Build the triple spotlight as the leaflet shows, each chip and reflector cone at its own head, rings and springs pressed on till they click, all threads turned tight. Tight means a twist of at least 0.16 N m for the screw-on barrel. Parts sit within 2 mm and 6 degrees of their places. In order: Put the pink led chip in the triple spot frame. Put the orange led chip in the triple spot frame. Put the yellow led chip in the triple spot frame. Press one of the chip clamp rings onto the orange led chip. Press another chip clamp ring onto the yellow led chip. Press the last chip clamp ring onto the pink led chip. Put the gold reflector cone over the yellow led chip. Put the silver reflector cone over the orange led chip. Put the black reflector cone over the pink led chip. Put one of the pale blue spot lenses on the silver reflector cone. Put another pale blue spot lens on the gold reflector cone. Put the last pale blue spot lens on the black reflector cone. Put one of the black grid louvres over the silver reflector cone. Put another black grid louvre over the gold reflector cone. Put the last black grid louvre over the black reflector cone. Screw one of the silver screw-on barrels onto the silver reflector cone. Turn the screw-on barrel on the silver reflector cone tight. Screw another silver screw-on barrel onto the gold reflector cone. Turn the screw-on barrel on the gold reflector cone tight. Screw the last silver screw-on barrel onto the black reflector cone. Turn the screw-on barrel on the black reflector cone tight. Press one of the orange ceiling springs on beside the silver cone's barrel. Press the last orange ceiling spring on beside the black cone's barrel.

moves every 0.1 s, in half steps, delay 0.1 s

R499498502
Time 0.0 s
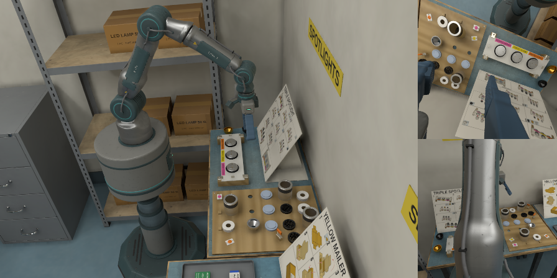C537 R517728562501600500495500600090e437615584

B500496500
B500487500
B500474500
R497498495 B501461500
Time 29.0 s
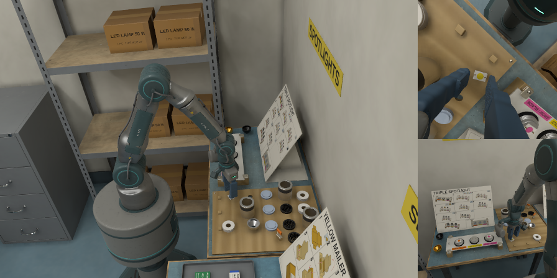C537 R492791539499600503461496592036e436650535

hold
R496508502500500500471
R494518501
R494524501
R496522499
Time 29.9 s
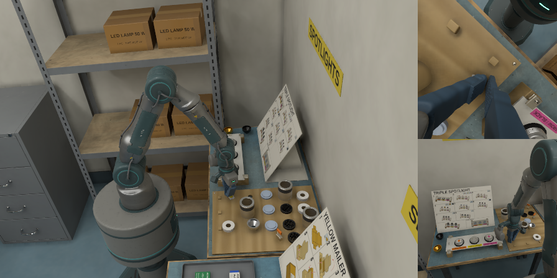C537 R492797540499600503461496592004e441653536

R509500476
R511498470500504500500
R511498470500522500500
R513498472498540499500
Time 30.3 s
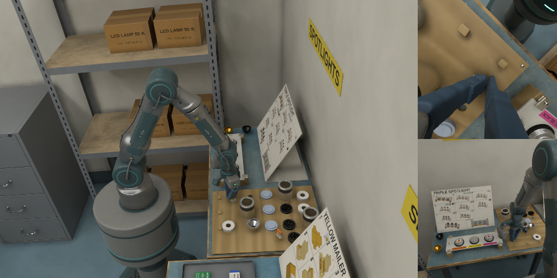C537 R494797535499600504464496593004e442653533

R512500476497552500500
R509498479497556500500
R506498479500556500500
R505498478500556500500
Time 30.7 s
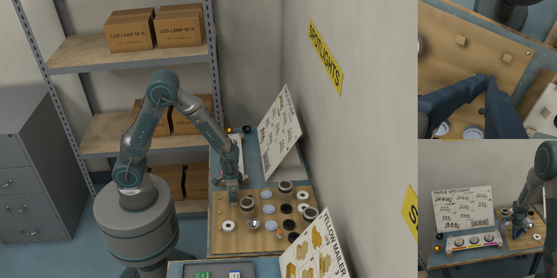C537 R496797530500600503500497600004e443654531

R503498477500558500500
R500500477498558499500
R496500476498558499500
R493498477497554500500
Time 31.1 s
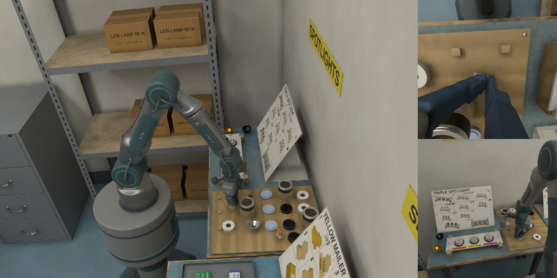C537 R497797525502600504541496591004e443654529

R486498473500538500500
R480500471500518500500
R477500468500506500500
R475498470
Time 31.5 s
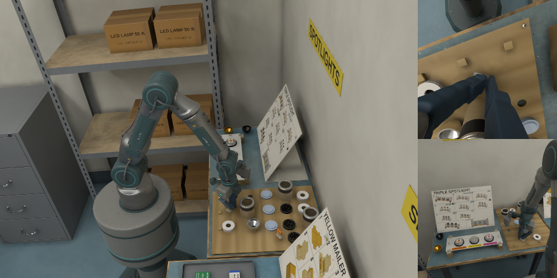C537 R494797520502600503561496579004e441653526

R475498470497502500500
R475500470497506500500
R480498474499524502500
R483500476499544502500
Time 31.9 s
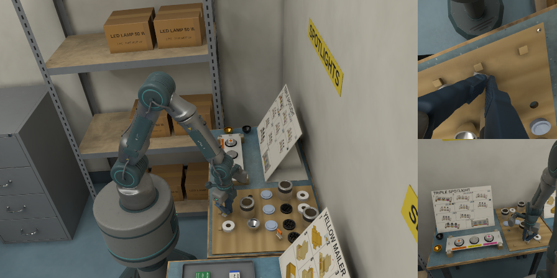C537 R489797514503600503564496577004e439652524

R485498480499554502500
R485500480497558500500
R484498482498558499500
R481498485500556500500
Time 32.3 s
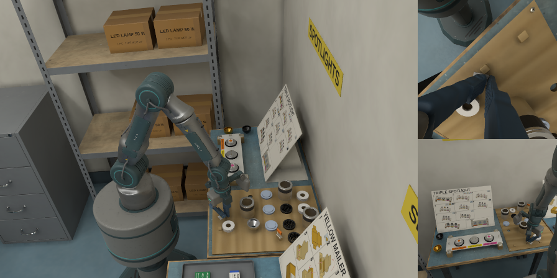C537 R487797509503600501588497547004e437652522

R477498487500552500500
R475500490500544500500
R475500493497526500500
R480500497499508502532
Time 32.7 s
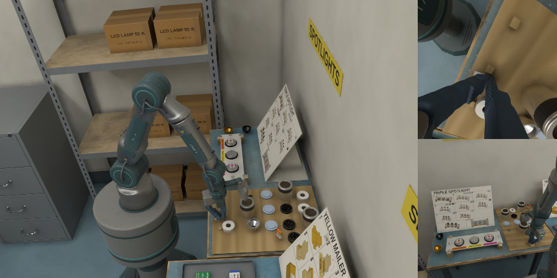C537 R482797507504600501599496514004e435651521

R486500499
hold
R497500500
R499500502500500500500
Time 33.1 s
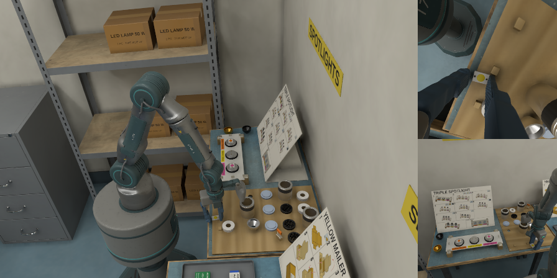C537 R480797506503600500599497513036e434650521

hold
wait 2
R497500500502500491497
R496500502502500481500
R495500503503500477500
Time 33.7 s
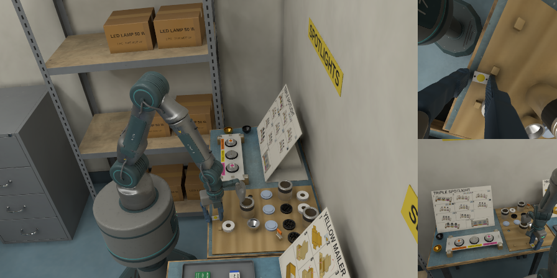C537 R480797506505600501599495513036e433650520

R495500503503500477500
R496500502503500480500
R496500499503500484500
R497500497
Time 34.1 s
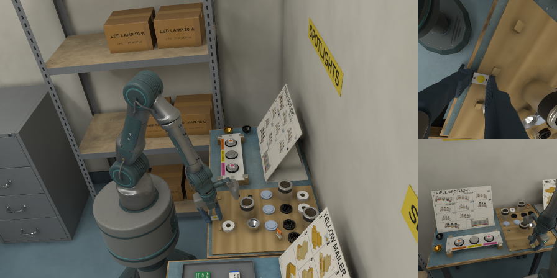C537 R480797507522598503597478512033e428648520

R497500497500500497500
hold
hold
hold
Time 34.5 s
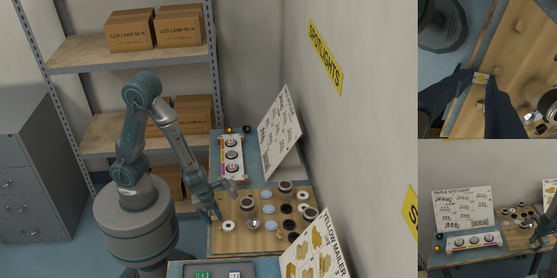C537 R480797506526597503596474512033e428648519

R499500502500500500493
hold
hold
hold
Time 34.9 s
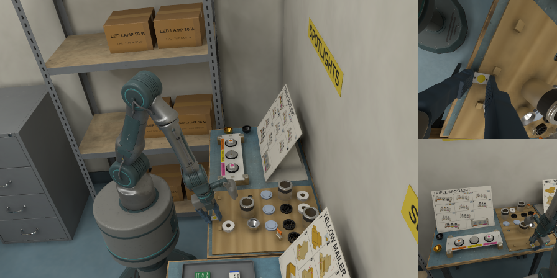C537 R480797506526597503596474512028e428648519

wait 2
R499478502500498500500
R501454506500496500500
R502428520500488500500
R504420539500478500500
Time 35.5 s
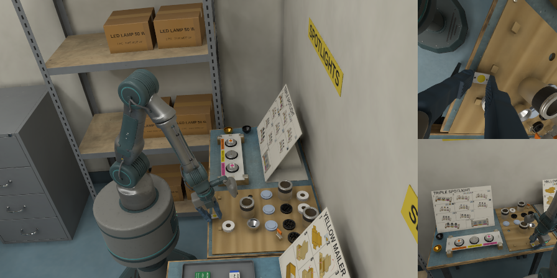C537 R480793506526597503596474514028e423646521

R511432566500468500500
R518454589500460500500
R524476604502456501500
R522490610502452501500
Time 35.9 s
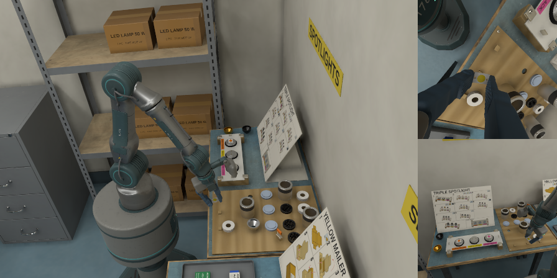C537 R482780519525597508591474533028e410642529

R522498610503448500500
R521498612503446500500
R521498612503446500500
R521498612503446500500
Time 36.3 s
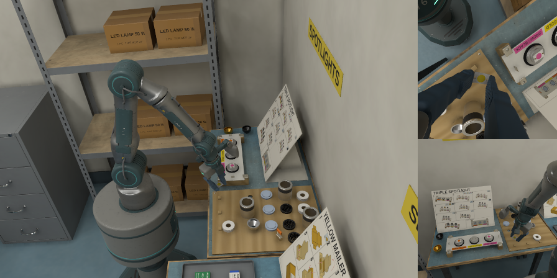C537 R487779541519597515574475563028e414643533

R522498610506444499500
R522498610506446499500
R522498610504448501500
R521500612503450500500
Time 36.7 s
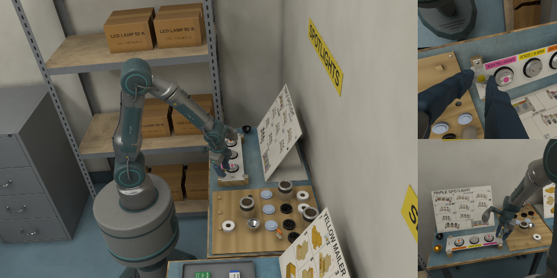C537 R492779563512597522545475586028e422645539

R522500610503454500500
R520500609503458500500
R520502603504466501500
R517506593504472501500
